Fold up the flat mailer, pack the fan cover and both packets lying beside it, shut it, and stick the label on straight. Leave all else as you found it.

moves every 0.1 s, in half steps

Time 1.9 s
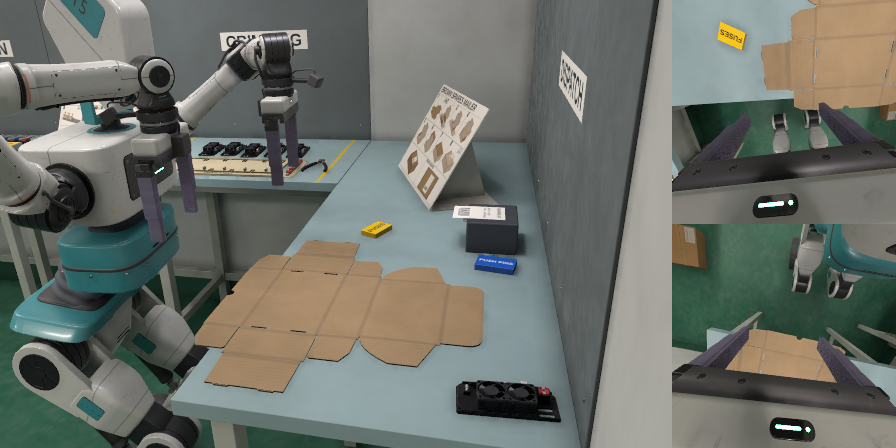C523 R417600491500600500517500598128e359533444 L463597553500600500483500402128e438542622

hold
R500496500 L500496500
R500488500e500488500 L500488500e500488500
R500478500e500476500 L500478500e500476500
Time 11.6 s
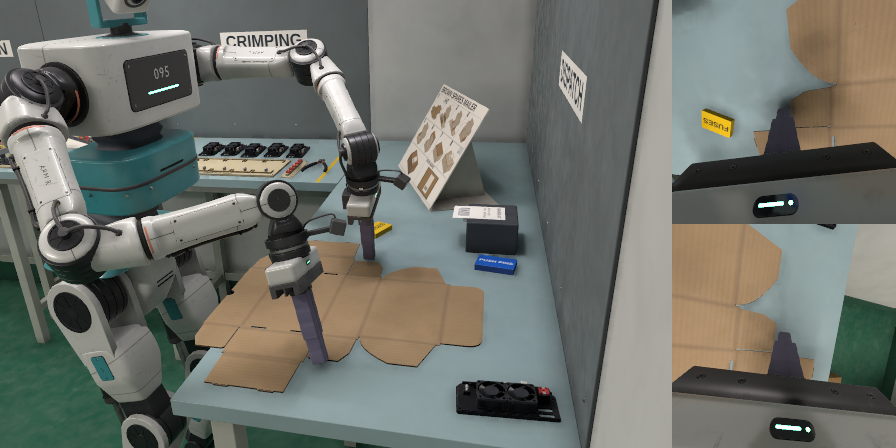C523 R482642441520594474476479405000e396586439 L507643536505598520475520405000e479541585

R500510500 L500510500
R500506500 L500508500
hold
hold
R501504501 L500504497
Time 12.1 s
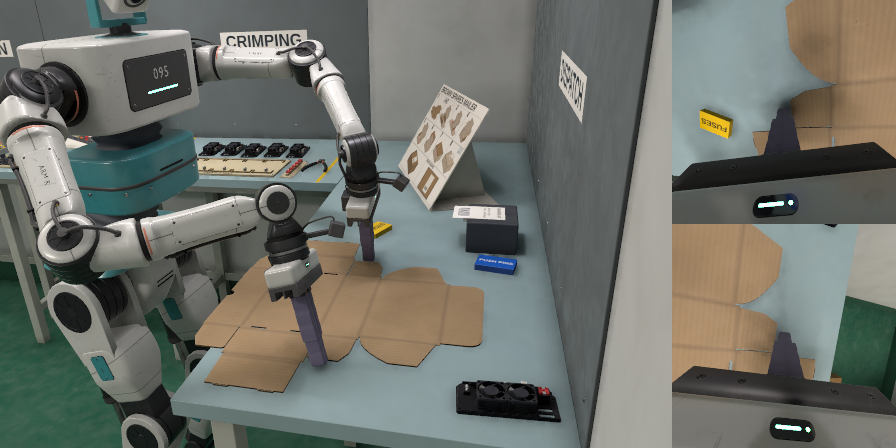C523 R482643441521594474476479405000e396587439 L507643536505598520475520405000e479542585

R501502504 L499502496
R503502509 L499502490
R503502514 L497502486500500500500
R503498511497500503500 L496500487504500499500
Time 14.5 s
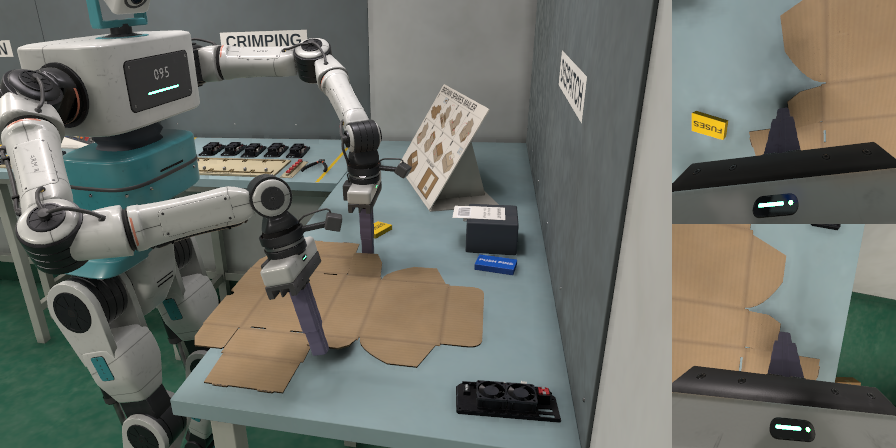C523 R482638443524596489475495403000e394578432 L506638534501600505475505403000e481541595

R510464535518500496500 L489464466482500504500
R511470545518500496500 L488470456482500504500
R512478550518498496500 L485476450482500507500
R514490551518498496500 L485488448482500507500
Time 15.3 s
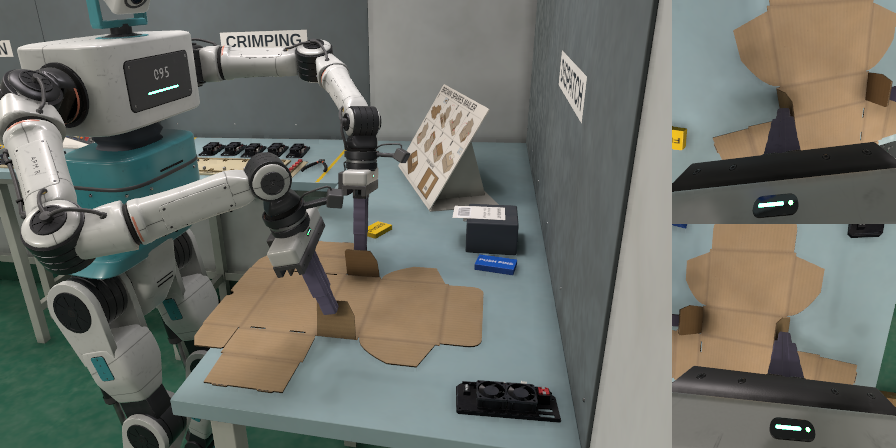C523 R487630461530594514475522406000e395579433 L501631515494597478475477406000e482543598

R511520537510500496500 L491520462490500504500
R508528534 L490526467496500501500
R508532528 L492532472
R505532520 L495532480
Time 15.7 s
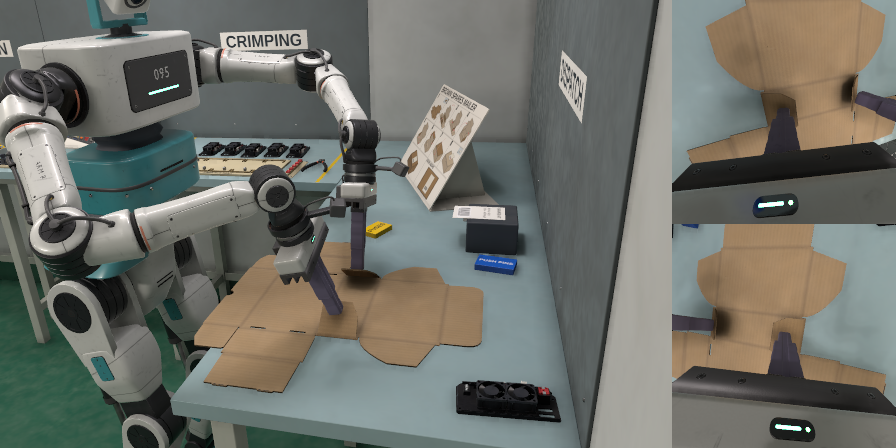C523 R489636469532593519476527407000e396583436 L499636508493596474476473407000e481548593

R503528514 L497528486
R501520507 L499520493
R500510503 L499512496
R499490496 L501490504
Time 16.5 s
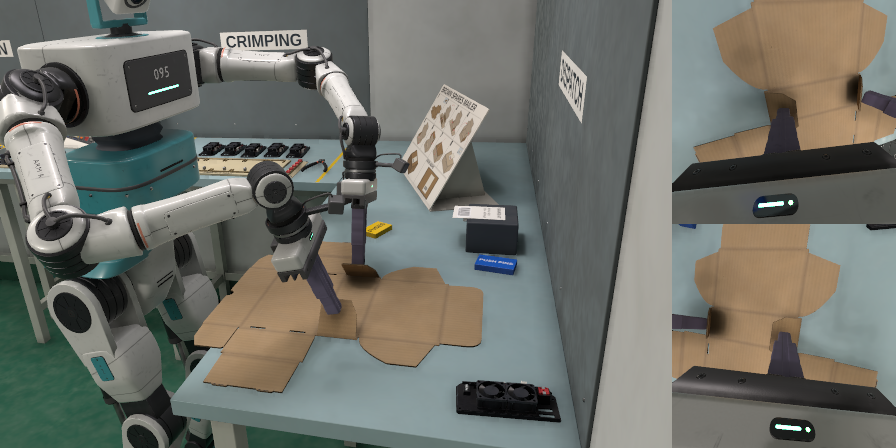C523 R488632465531594516476524406000e395581435 L500633512494597476476475406000e481544595

R486474443484500504500 L516474557516500496500
R485472442483500505500 L515474558518500496500
R481470443483500505500 L512468558518500496500
R464484454487500507500 L489482558514500497500
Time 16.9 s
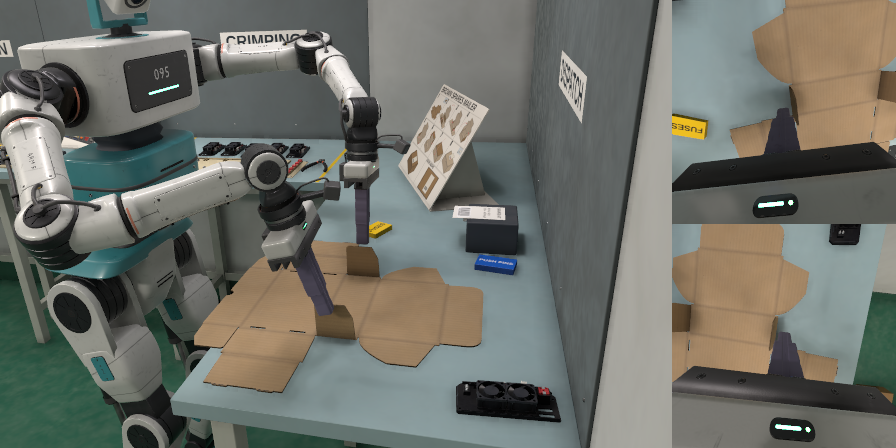C523 R484626452528596504475512404000e394575431 L503627524497599488475488404000e482537600

R442500467491500508500 L464498558511500497500
R418512479491500514500 L437508559514502497500
R398514488487502518500 L419510560517500497500
R388518500486502522500 L405514554518500496500e497474506
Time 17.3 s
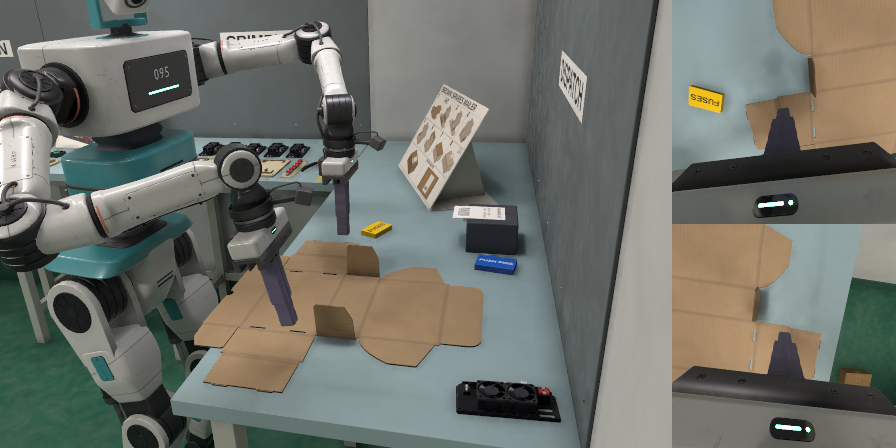C523 R467627447519598496474501403000e385573426 L491627537500600499474499403000e482532608

R385518512484500524500 L398516547520500495500e496472482
R389522519484500524500 L395520538521500496500e498484466
R397526523486502522500 L401524533521500496500
R412530522488502520500 L416530526517500497500
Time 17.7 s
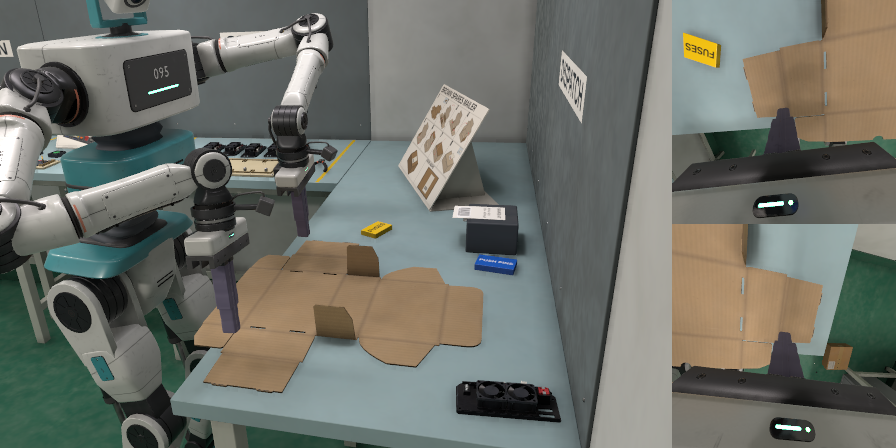C523 R443632451502599484474485404000e377573424 L468632546504599514475514404000e481528601

R431536518490500515500 L432536519514500497500
R455542511494500511500 L453542512
R476540507 L476542507
R490526504 L489526503
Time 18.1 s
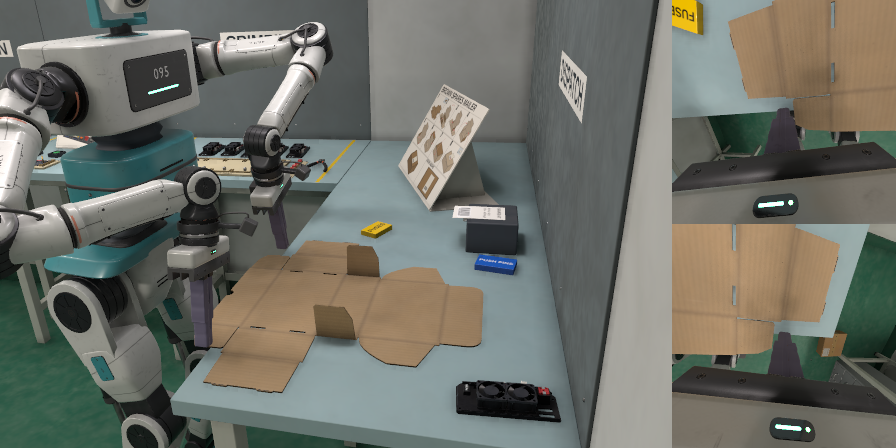C523 R432640453494598479476478405000e374576424 L458640550506598520475521405000e481534593

hold
hold
hold
R503508500 L501508499
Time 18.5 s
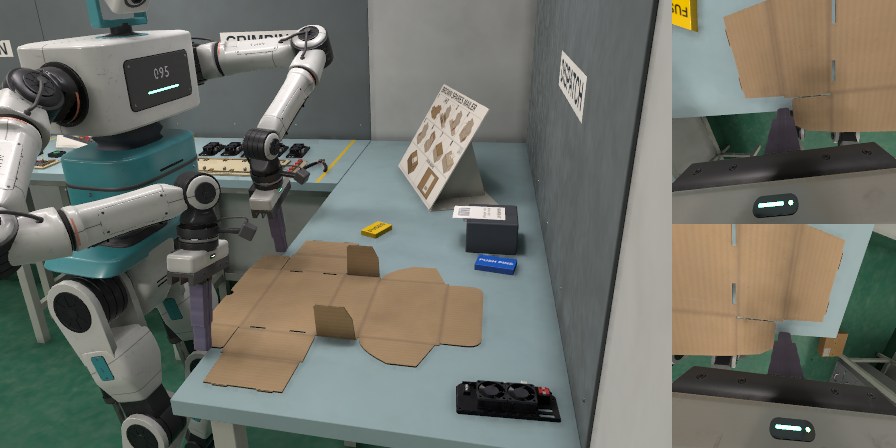C523 R432642453494598479476479405000e374576425 L457642550505598520475521405000e481534593

R504516501 L501516496
R503512509 L500512492
R504502513 L497502489
R503500511497500500500 L497498489504500499500
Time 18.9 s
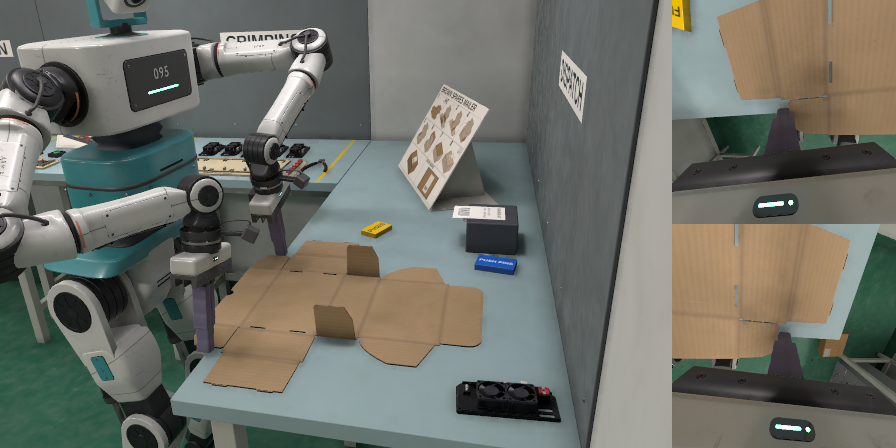C523 R432643455494598479475478406000e375578425 L457643548506598521475521406000e481536591

R501496507493500501500 L499494496509500497500
R501488504489498503500 L499488496511500497500
R503480506486500503500 L499482496514500497500
R501478507483500505500e544496508 L499478493518500496500
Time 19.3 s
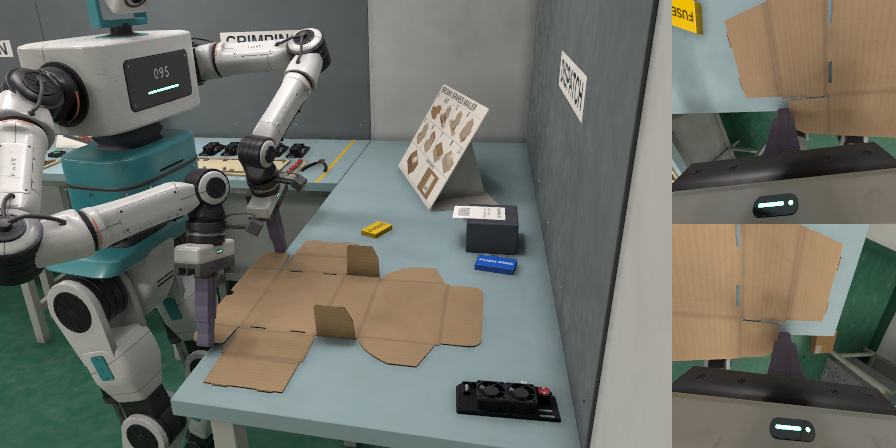C523 R432640455492595469476468409000e379579427 L457641548508595531476532408000e479536585

R503476509480500505500e554484506 L500476492520500495500
R504476513482500504500e557474506 L499474490517500495500
R504480510487498504500e549466502 L497478491513500496500
R499490499501500501500e510468487 L500488500500500500500
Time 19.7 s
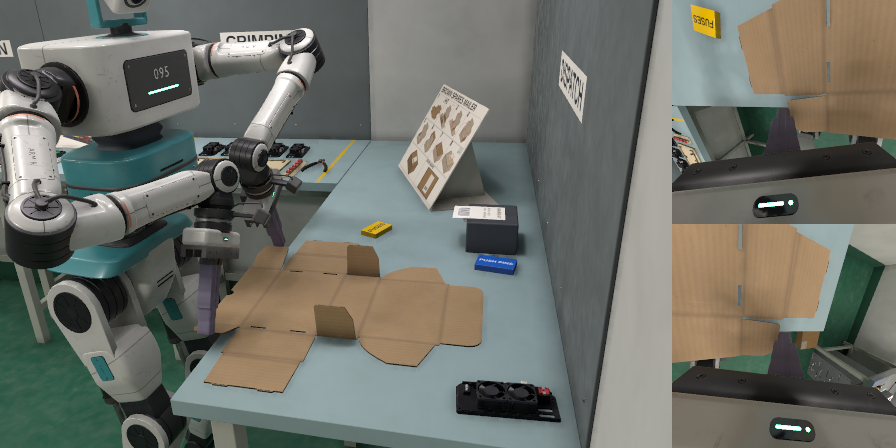C523 R433636456489590457478456413000e391574429 L457636547511590543477544413000e476535575

R497502489517500497500 L503502509484500504500
R494520486527500493500 L504520513473500507500
R494534489533500490500 L504534513466500508500e523496581
R500534494533500490500 L501534507467500510500e519504577
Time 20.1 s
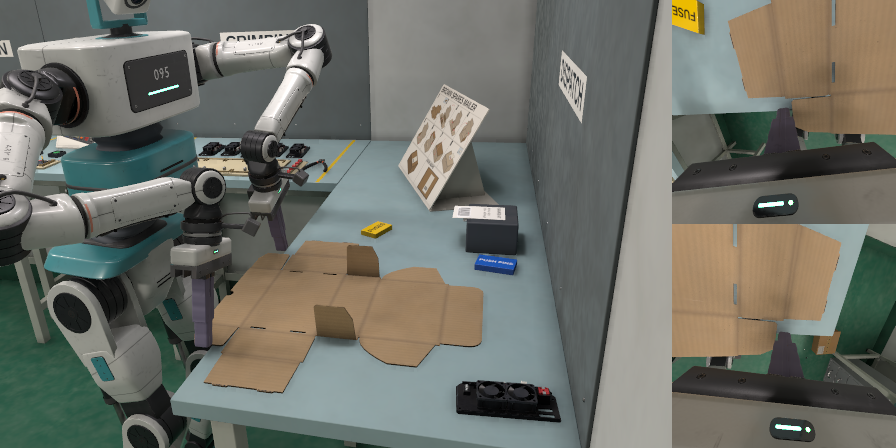C523 R432641454494597477476476406000e380570423 L458641549506597523475524406000e480534588

R501524501527500493500 L499524499473500507500
R503514506520500495500 L497514494482500504500
R503504509513500496500 L497504491489500503500
R503492509 L497492491493500501500
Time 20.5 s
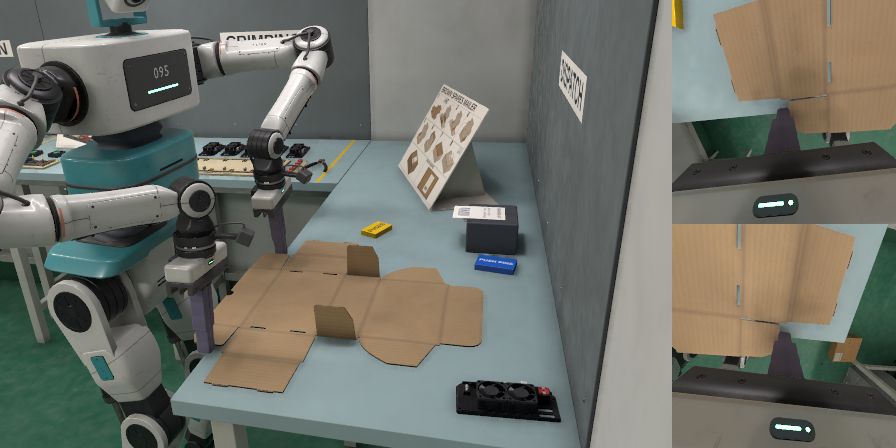C523 R432643455497599490475489404000e372567421 L457643548503599510475511404000e482535598

R501484507504500499500 L499484493494500503500
R503474511509500497500 L497474489491500503500
R504468518513500496500 L496466482487500504500
R505464526516500496500 L495464474484500504500
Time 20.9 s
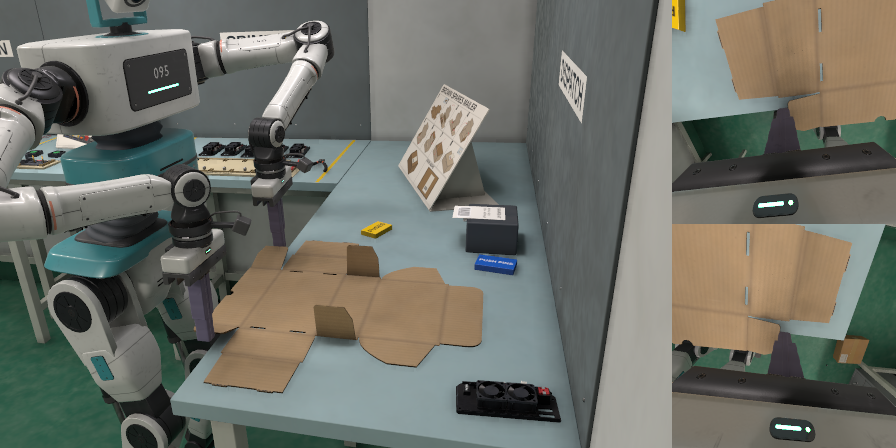C523 R433637457499600496474496403000e370565419 L456637546501600504475504403000e482532603

R508464534518498496500 L492464466482500504500
R511470543520498495500 L489468457480500505500
R512478550520500495500 L488476450480500505500
R512488552520500497500 L488486448482500504500
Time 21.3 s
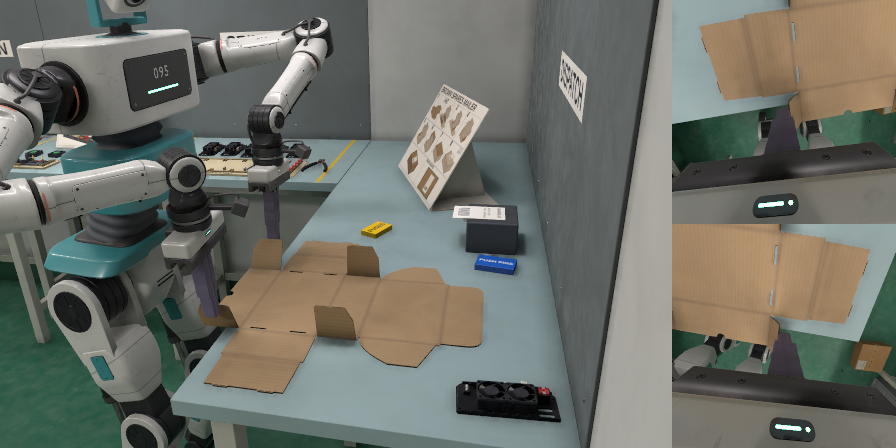C523 R435631465503599510475510404000e369563419 L454631537497599490475489404000e482531607

R512492550518500496500 L488490450482500504500
R512500547518500496500 L486500455483500505500
R511508543518500496500 L488508459483500505500
R511514540516500496500 L491516462484500504500e501516493
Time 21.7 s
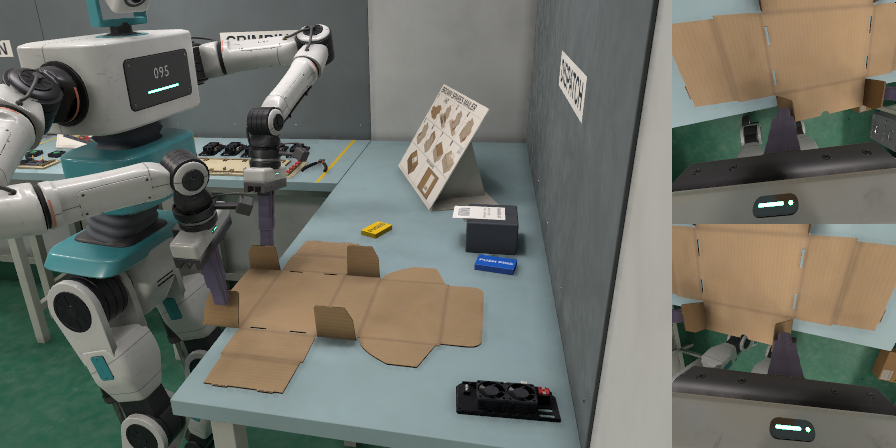C523 R438632475506597523475524406000e370565420 L452631527494597477475476406000e482534606

R511520537510500496500 L492520463489500503500e500520483
R510526533e515518507 L492526466e500524475
R507530527 L492530472e500522469
R504530521 L495530480
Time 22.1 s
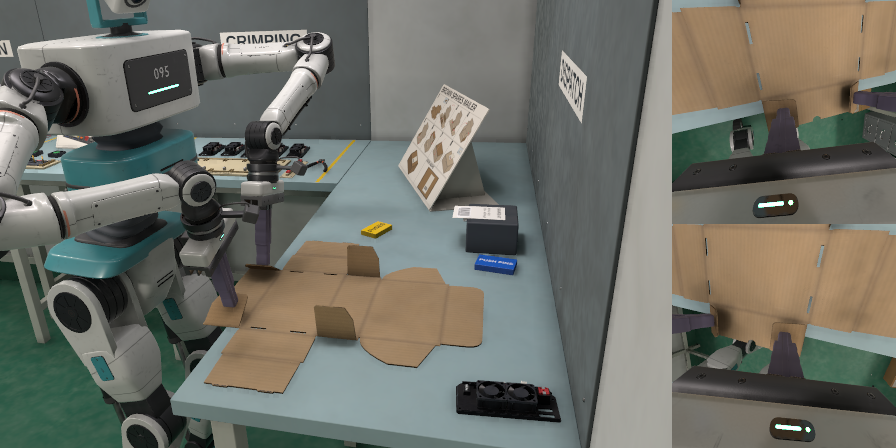C523 R440637482507596526476527407000e373569421 L450637520493596474476473407000e482539601

R503530514 L496530487
R503522509 L497522491
hold
R499490496 L501488504
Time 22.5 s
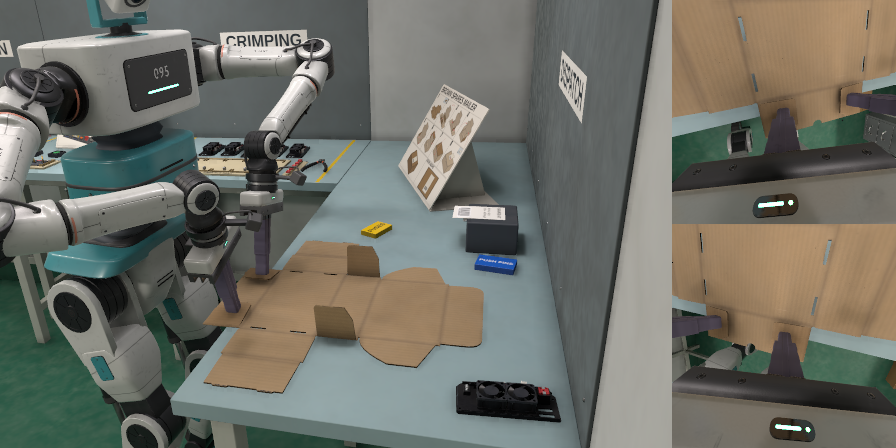C523 R440641484507596526476527407000e374571422 L449641519493596474476473407000e482542598

R496470484 L506470514
R493460470496500501500 L508460528503500500500
R489458460491500503500 L511458540507500499500
R486466449487500504500 L514466551513500496500
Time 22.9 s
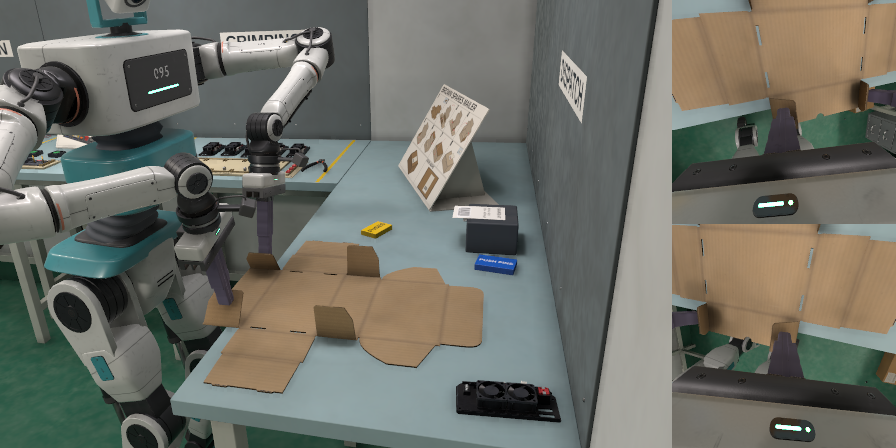C523 R438632476506597522475523406000e372567420 L451632526494597477475476406000e482536604

R485472442484500504500 L515474558517500495500
R484472440483500505500 L516472560518500496500
R486470446483500505500 L514470554517500497500
R492482469 L508482534511500497500
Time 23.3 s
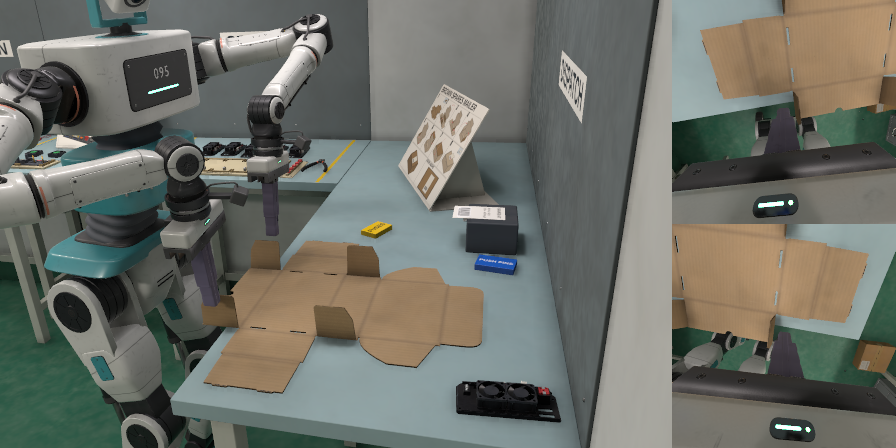C523 R435626465503599510475511404000e369561418 L454626538497599489475489404000e481529609

R497494489
L500500500
hold
hold
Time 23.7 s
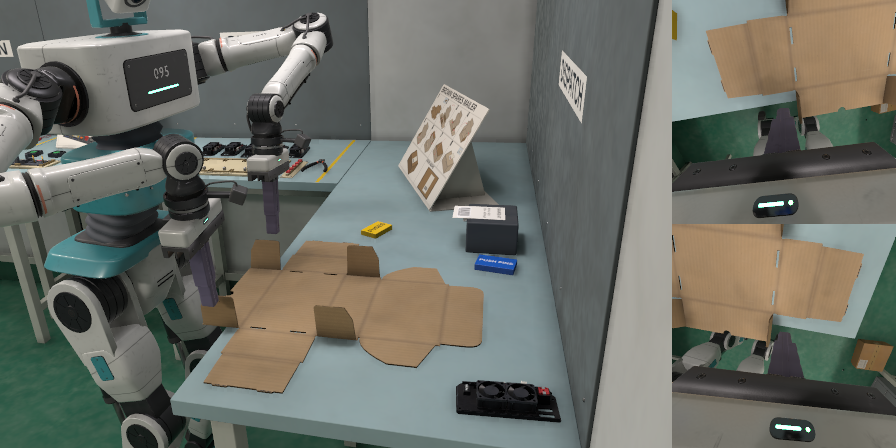C523 R435626464503599510475510404000e369561418 L455626539498599490475490404000e481528609

R533486490503518503500 L509478472500500500540
R565472481507536507500 L518460441503500500540e495474452
R581472482510554510500 L526460415506500500540
R585478487513568513500 L529472401504500499540
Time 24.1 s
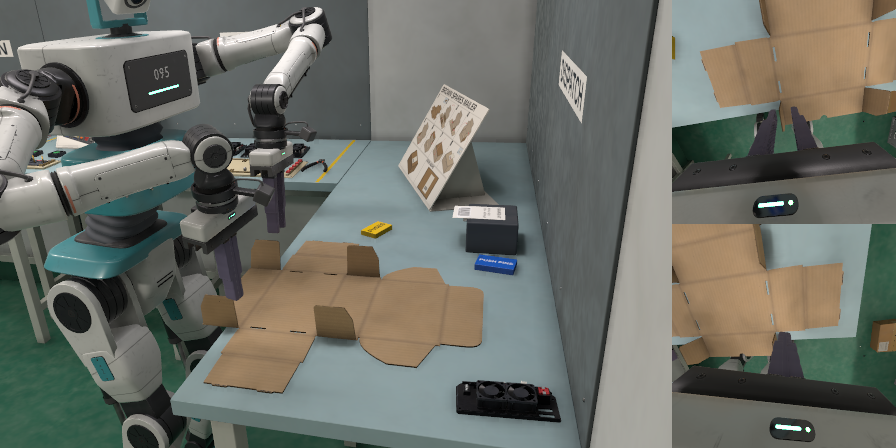C523 R449621461501599515445513418000e378563420 L459618524498600493475492404038e480524600

R586484488513572513500 L532486396506500497540
R589490488511572514500 L532502396506500497540
R591492490513574513500 L528530400504500499534
R592494491511574511500 L525556414504500499500
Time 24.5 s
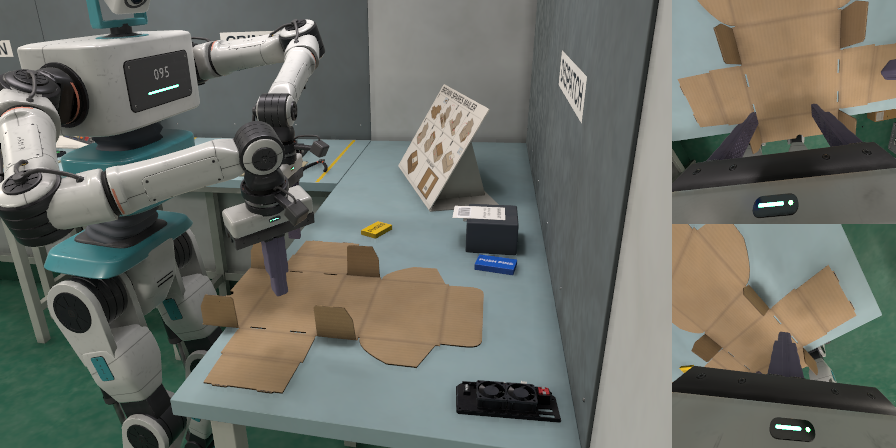C523 R468618459501597525408511462000e394564426 L465622502498600498475497403100e476530578

R593498493511572511500 L520576435504500496500
R593502493511572511500 L515586458504500496500
R593510493511570511500 L510582476
R593520493510562510500 L507566487
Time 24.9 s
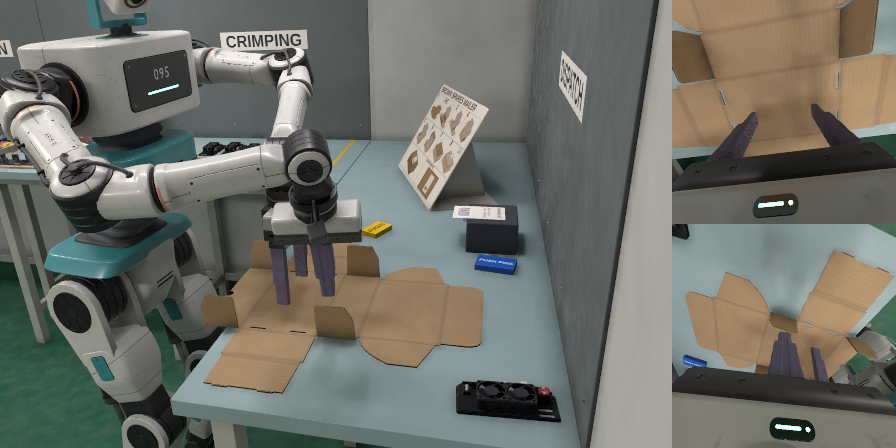C523 R489619457506594533401501514000e408564434 L468639494499600501475501403100e470543564

R584544494504538504500 L504536496
R568566495
R537568498 L500502500
R508558500
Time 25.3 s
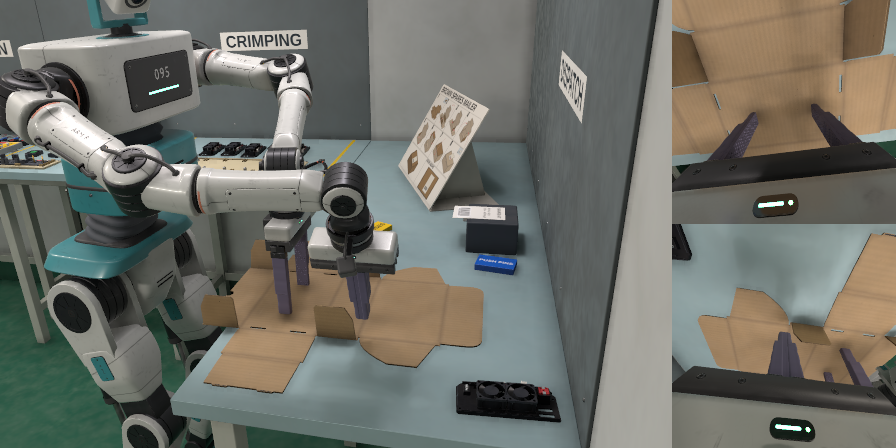C523 R500632457508594533403499525000e421564447 L468642493500600500475500403100e469546563

R497536497499500499500
hold
hold
hold
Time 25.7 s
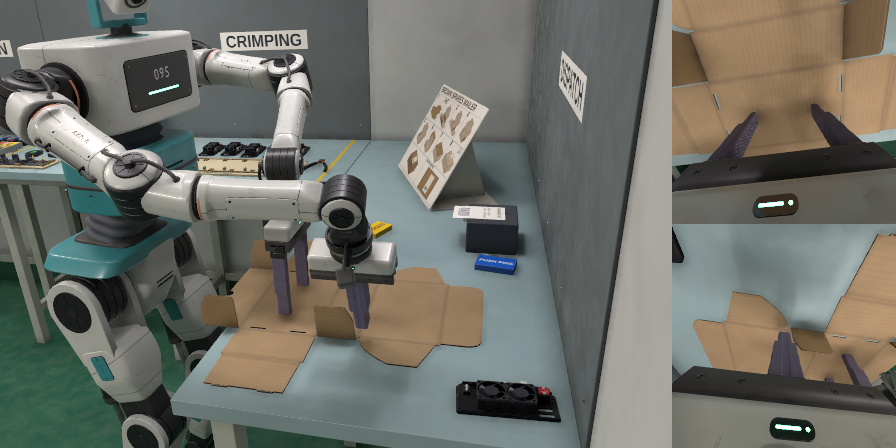C523 R500635457508594533403500525000e420566447 L468642493500600500475500403100e469546563

R500502500 L503512500
R500504500 L504522499
R500504500 L501524499
R499504499 L501526499
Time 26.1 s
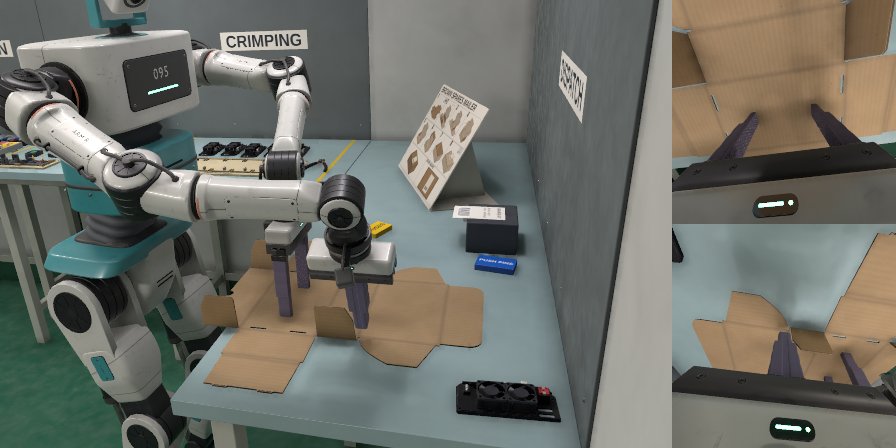C523 R500635457509594533403500525000e420566447 L469643493500600500474500403099e468548562

R494508500 L500528500
R490508501
R487496501500498497500
R483484503499498496500
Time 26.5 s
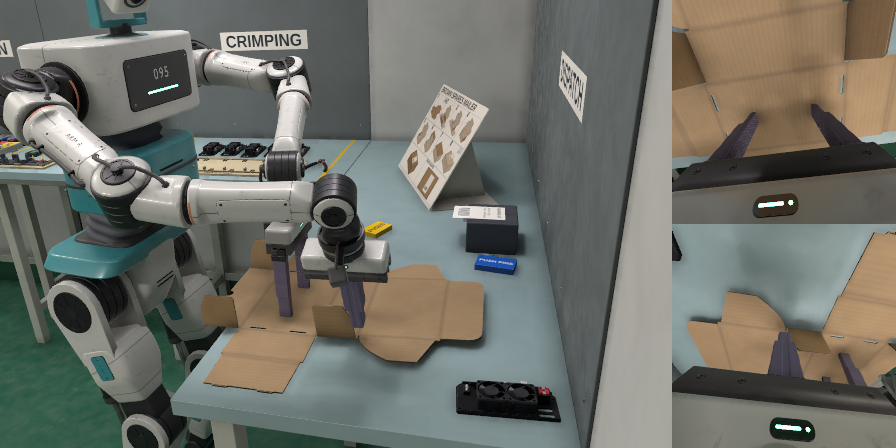C523 R498634458511594532403503525000e417568444 L469643493500600500474500403099e468548562

R476478504499500493500
R472476505499500493500
R466476505499500493500
R460478508497498491500
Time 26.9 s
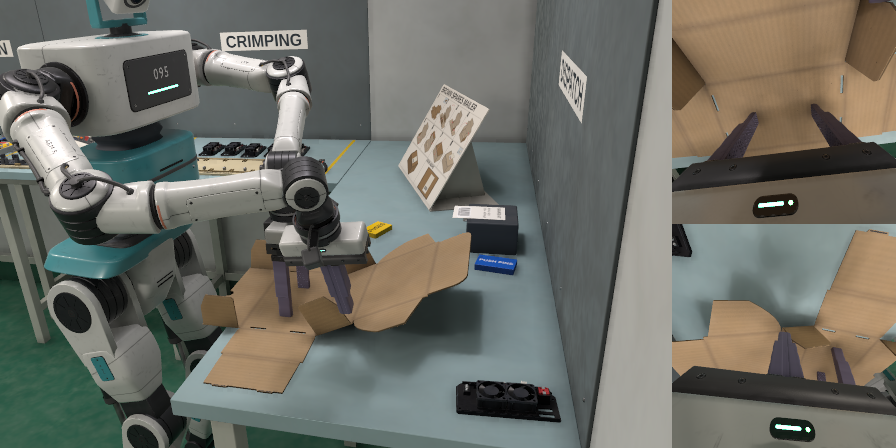C523 R493628459520593530404512525000e406569435 L469643493500600500474500403099e468548562

R455482508497498491500
R452488511497500491500
R449496511499500493500
R448502512499498493500
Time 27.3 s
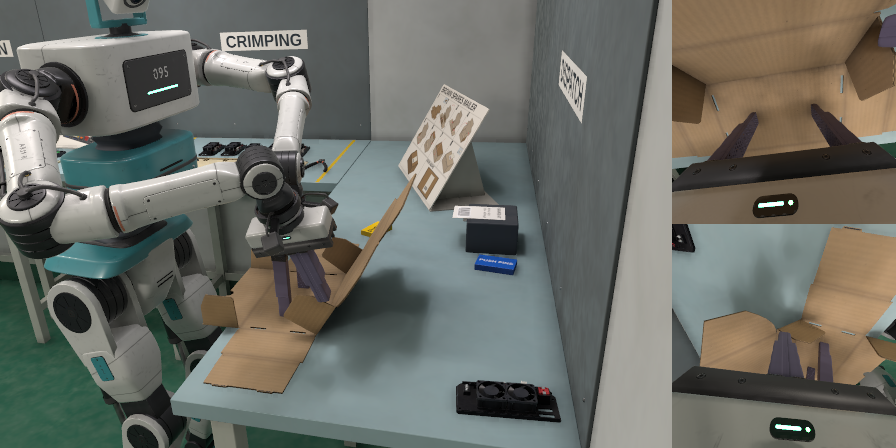C523 R483623462529592528406522525000e393570427 L469643493500600500474500403099e468548562

R450510512497498491500
R455514511497500491500
R460518508497500494500
R466514508500498497500
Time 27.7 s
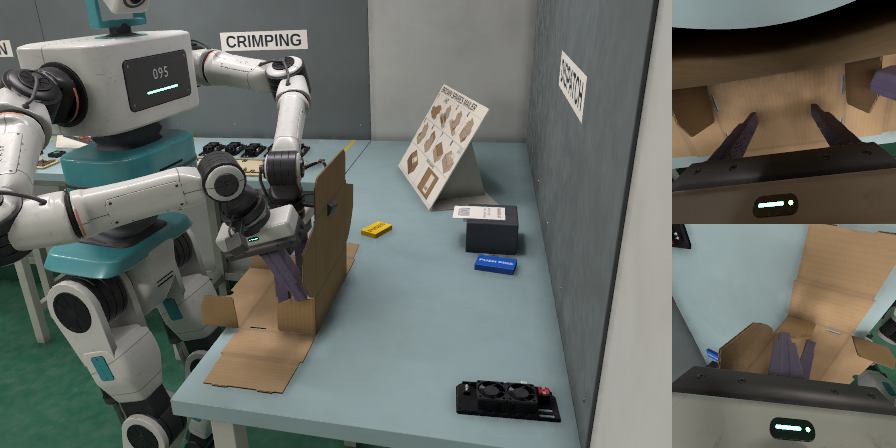C523 R474625464536590526408530524000e380570423 L469643493500600500474500403099e468548562

R462486512500498503500
R450454518503500509500
R425448523504500513500
R396464529504500518500e449460480
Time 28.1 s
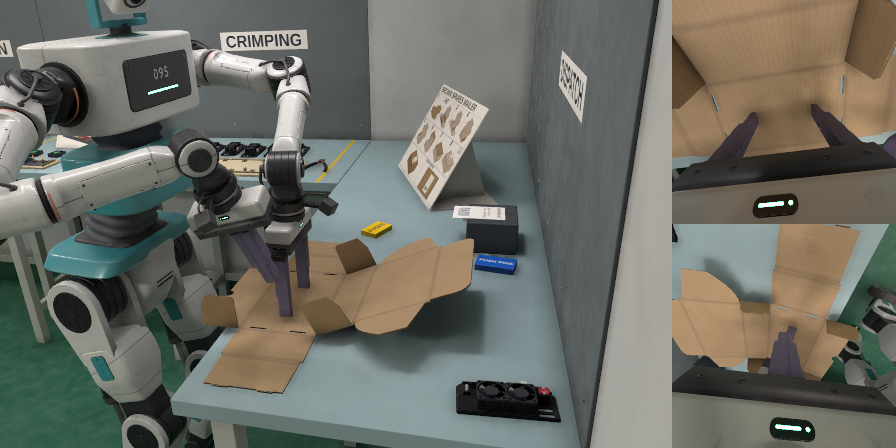C523 R459616469530591527406524524000e373566420 L469643493500600500474500403099e468548562

R382484531505500520500
R378502530507500521500
R378522527507498521500
R385540523505498520500
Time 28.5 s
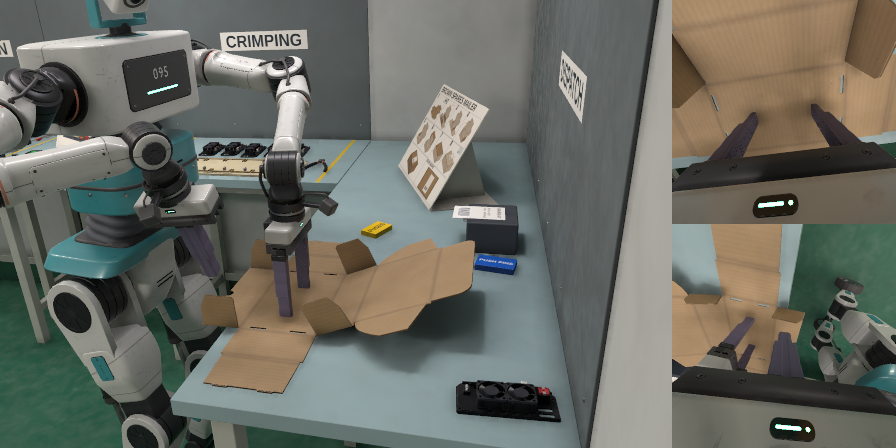C523 R432617476517594530404510525000e358558417 L469643493500600500474500403099e468548562

R414564515507500518500
R449580505505500517500
R483576497
R506558494
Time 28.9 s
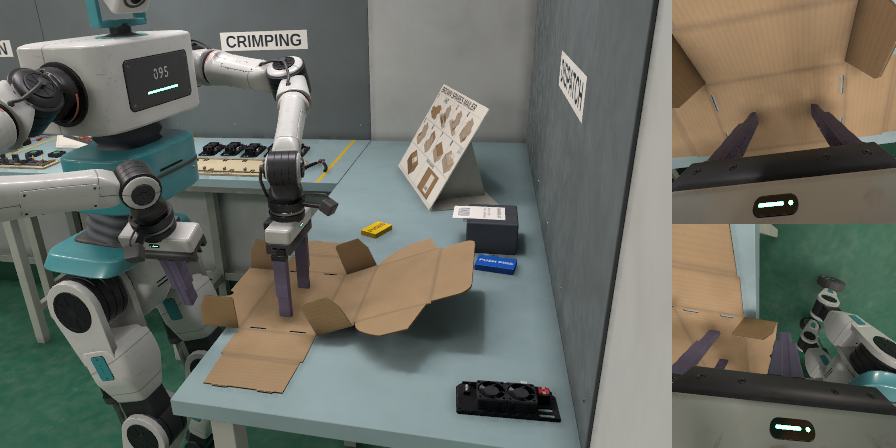C523 R423633477509594533403500525000e352558418 L469643493500600500474500403099e468548562

R516536493
R518516493
R518496493
R518482493
